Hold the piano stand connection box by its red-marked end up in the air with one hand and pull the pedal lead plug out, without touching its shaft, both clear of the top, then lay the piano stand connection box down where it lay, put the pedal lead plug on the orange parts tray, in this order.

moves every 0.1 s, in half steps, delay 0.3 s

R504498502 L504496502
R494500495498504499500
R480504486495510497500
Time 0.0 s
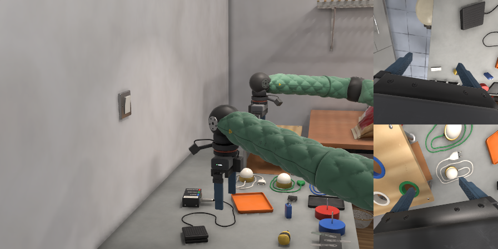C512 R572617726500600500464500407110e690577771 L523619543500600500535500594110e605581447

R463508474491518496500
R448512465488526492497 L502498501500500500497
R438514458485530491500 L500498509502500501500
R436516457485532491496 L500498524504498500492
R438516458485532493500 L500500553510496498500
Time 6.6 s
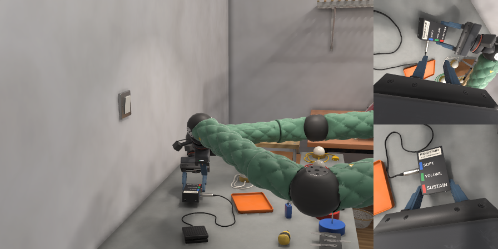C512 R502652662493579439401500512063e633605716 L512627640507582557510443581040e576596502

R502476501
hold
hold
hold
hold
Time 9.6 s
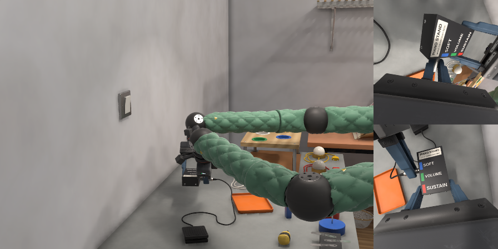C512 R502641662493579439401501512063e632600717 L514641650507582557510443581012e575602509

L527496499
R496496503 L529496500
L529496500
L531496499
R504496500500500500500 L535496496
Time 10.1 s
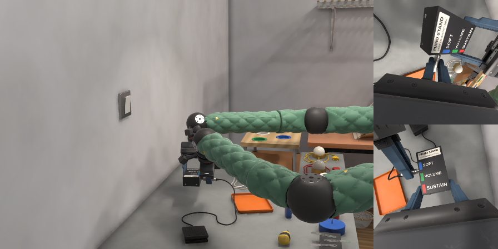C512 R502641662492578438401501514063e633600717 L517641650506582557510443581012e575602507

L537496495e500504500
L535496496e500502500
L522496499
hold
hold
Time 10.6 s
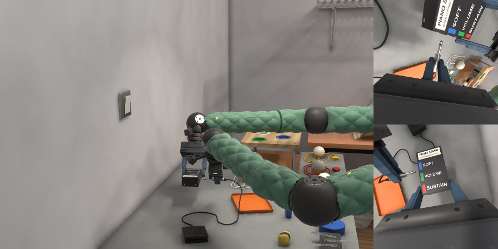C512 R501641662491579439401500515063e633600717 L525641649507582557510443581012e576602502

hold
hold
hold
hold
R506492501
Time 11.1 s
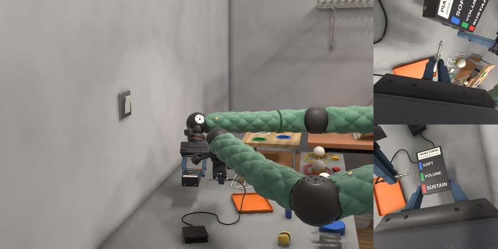C512 R501641662491579439401501515063e633600717 L527641648507582557510443581012e576602502

R508490502
R505492503
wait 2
R504512502499498502500
R504532502
R504552500500498500500
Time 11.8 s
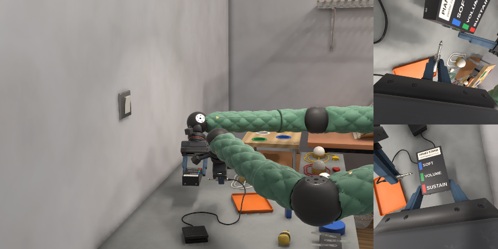C512 R502640662491579439401500515063e633600718 L527641649507582557510443581012e576602502

R504564500
R504562500500498500500
R504548500
R504530500499498502500 L504496500
R504516500
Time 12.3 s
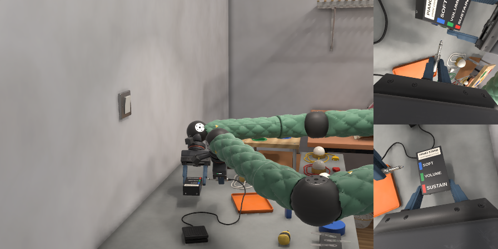C512 R502654662492579439401500513063e633607716 L527641649507582557510443581012e576602502

R504504500
hold
hold
R504496502498500499500
hold
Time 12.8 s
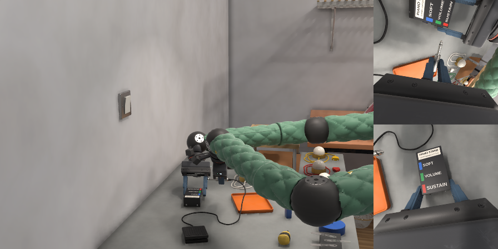C512 R502661662492579439401500512063e633610715 L527641648507582557510443581012e577602502

hold
R504494502500500500526
hold
hold
hold
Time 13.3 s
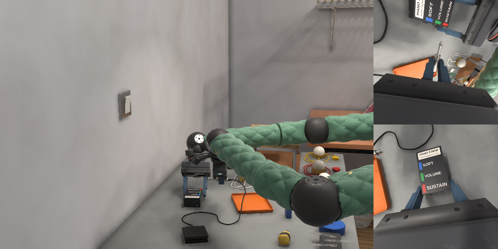C512 R502661662493578438401500512063e633610715 L527641648507582557510443581012e577602502

R504496502
R505486509
R506470520
R510446536e491474491
R515428544e495462502
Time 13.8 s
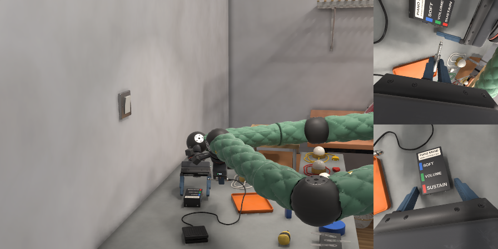C512 R502660663493578438401500512089e633610715 L527642648507582557510443581012e576602502

R518416550e501466507
R523416546e501470507
R527414537
R531418528
R530436516
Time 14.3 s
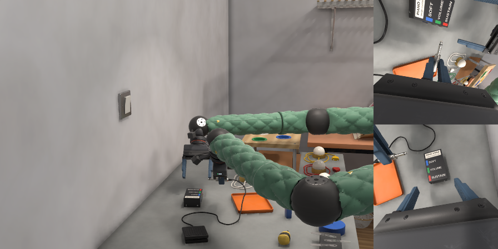C512 R506642674493578438401500512089e637600724 L527641648507582557510443581012e577602502

R522456506
R512476503
hold
hold
hold
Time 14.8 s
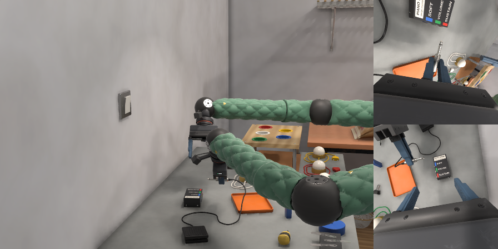C512 R511627678493578438401500512089e641594731 L527641648507582557510443581012e577602502

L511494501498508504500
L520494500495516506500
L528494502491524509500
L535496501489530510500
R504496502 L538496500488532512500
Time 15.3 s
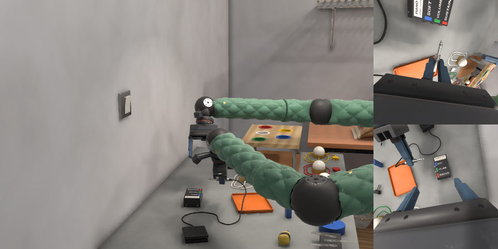C512 R511628678493578438401500512089e641594731 L529641649508583555516444581012e576601503

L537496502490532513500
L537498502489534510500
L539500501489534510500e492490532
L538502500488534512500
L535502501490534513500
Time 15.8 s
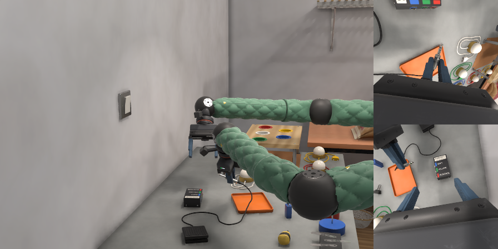C512 R511627678493578438401500512089e641594731 L538641648514589543546456577013e575599506

R504496500 L535506501490534513500
L533508500488532512500
L530512501488532512500
L527518499488532512500
L523522498488534512500
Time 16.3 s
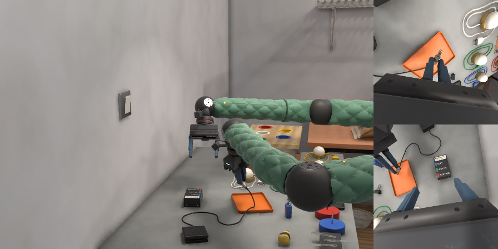C512 R511628678493578438401500512089e641594731 L547643648515595528573470562011e574596511

L519524498489534510500e495502535
L514528498490534511500e495502535
L510528498490532513500e496506533
L508530497490532513500e496510531
L506530496488534512500e496504531
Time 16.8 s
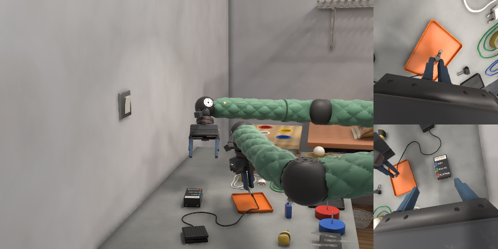C512 R511627678493578438401500512089e641594731 L552651648511598514592484537012e573594516

L504528495488532512500
L502528496490530513500
L501522498493522510500
L503516499496514505500
L503510499499506502500
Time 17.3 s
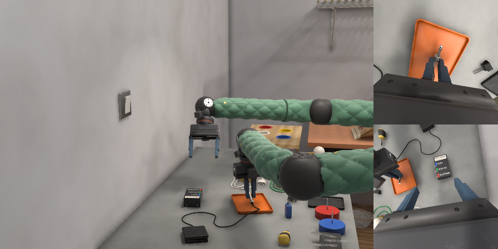C512 R511628678493578438401500512089e641594731 L553659647502600502600498509012e572594522

L501510498
L501508498500500500500
hold
hold
hold
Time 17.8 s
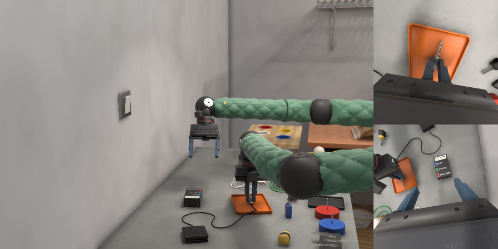C512 R512627678493578438401500512089e641594731 L553661647500600499600500502012e572594523

L501504498502500501518
hold
hold
hold
L503492499
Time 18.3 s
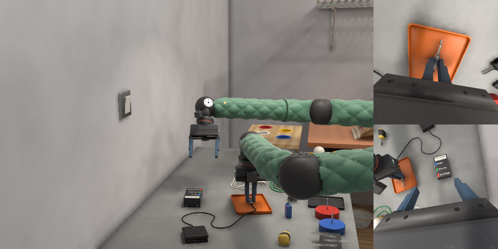C512 R511628678493578438401500512089e641594731 L553662647500600499600500502030e572594523

L503480499
L503462499
L502438501
Re483510475 L502418501e499466513
Re483512475 L504410500e499460513
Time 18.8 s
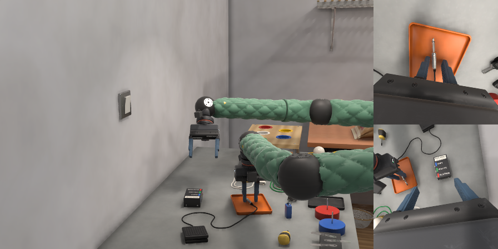C512 R511627678493578438401500512089e642594731 L553659647499600500600501502030e572593522

L504408500e499462511
Re482502476 L502432501
L500452500
L503476499
L503492499
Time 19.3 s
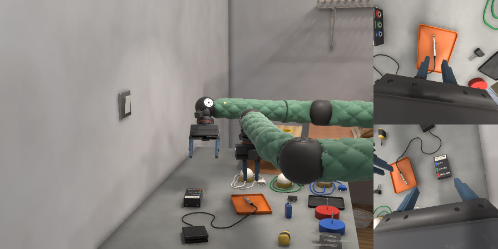C512 R511628678493578438401500512089e641594731 L553637647499600500600501502030e572582522

hold
hold
hold
hold
hold
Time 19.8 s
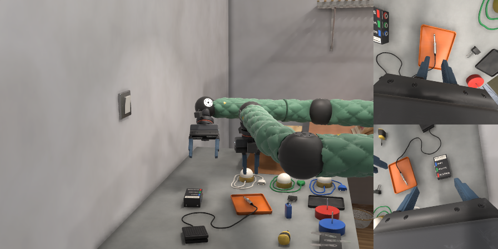C512 R511628678493578438401500512089e641594731 L553635647500600500600500502030e572580522

hold
hold
hold
hold
hold
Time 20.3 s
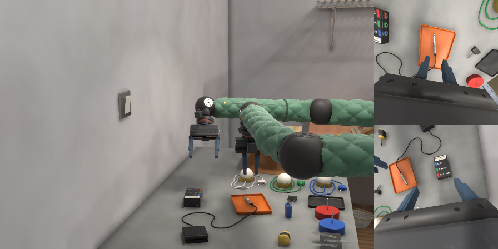C512 R511628678493578438401500512089e641594731 L553635647499600500600501502030e572580522

hold
hold
hold
hold
hold
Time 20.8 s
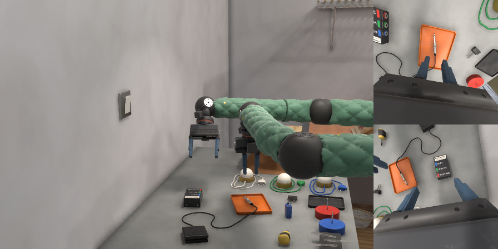C512 R511628678493578438401500512089e641594731 L553635647500600500600500502030e572580522

done
